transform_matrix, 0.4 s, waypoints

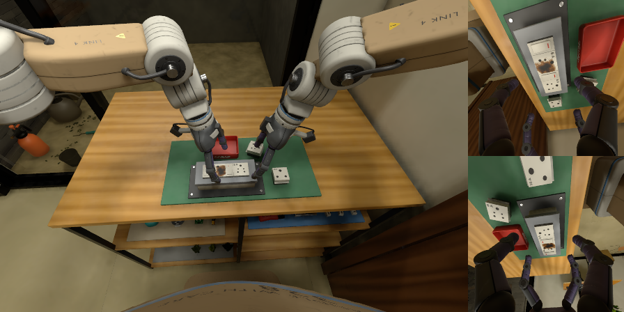R 412 -82 964, 3 33 -94, -98 18 3, 91, tips 0 -54 146, 0 54 147. L 415 15 952, -3 -23 -97, 98 -19 2, 95, tips 0 56 146, 0 -56 147. Base. Camera 96 -5 1389, 61 -3 -79, -5 -100 0
right matrix: -0.180 -0.983 0.029 0.412 -0.926 0.180 0.332 -0.082 -0.332 0.033 -0.943 0.964; gripper: 0.091; thumb: 0.000 -0.054 0.146; index: 0.000 0.054 0.147
left matrix: 0.185 0.982 -0.027 0.415 0.955 -0.186 -0.233 0.015 -0.234 0.017 -0.972 0.952; gripper: 0.095; thumb: 0.000 0.056 0.146; index: 0.000 -0.056 0.147
base: 0.000 0.000 0.000

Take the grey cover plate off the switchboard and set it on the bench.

right matrix: -0.002 -1.000 0.003 0.419 -0.927 0.003 0.374 -0.060 -0.374 -0.002 -0.927 0.944; thumb: 0.000 -0.055 0.146
left matrix: 0.001 1.000 -0.004 0.416 0.966 -0.002 -0.258 0.005 -0.258 -0.004 -0.966 0.940; thumb: 0.000 0.056 0.147
